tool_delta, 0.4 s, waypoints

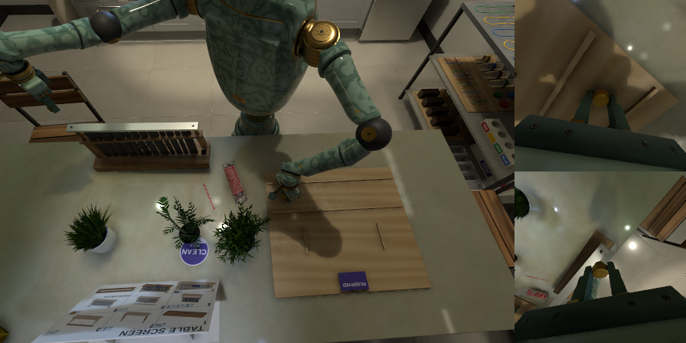R -658 657 594, 0 100 -2, -80 1 60, 26. L 141 988 426, 4 100 2, -47 0 88, 27. Base. Camera 1013, 2 88 48, 100 -2 0

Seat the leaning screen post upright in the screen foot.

R499500500500500501474 L500500498500500500523 B500500500
